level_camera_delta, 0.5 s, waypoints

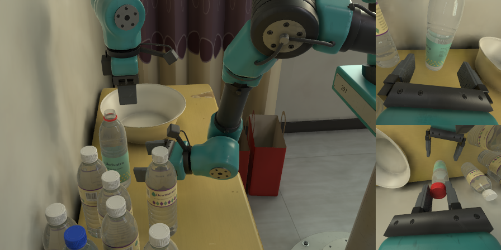R -134 432 764, 0 100 1, 15 1 -99, 31. L -101 611 748, -97 17 18, 18 0 98, 94. Camera 699, 0 56 83, 100 0 0

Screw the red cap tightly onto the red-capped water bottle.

R500500500500500500469 L419493512
